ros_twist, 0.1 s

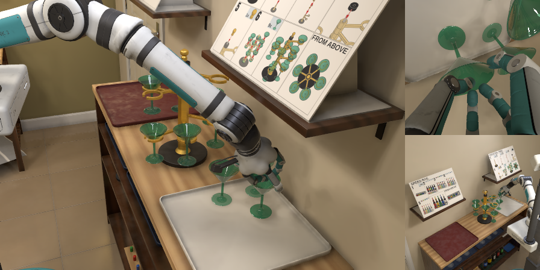R 792 -263 1003, 51 30 -81, 70 41 59, 13, tips 0 -6 146, 45 -15 147, 11 15 147, -11 15 147, -44 -15 147. Base. Camera 417 -1045 1587, 21 85 -49, 97 -23 4

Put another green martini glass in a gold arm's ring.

twist: {linear: {x: -0.171, y: 0.034, z: 0.061}, angular: {x: 0.01, y: 0.00, z: 0.08}}
gripper: {position: 0.013}
thumb: {thumb_x: 0.000, thumb_y: 0.000, thumb_z: 0.000}
index: {index_x: 0.000, index_y: 0.000, index_z: 0.000}
middle: {middle_x: 0.000, middle_y: 0.000, middle_z: 0.000}
ring: {ring_x: 0.000, ring_y: 0.000, ring_z: 0.000}
little: {little_x: 0.000, little_y: 0.000, little_z: 0.000}
cmd_vel: {linear: {x: 0.000, y: 0.000}, angular: {z: 0.00}}
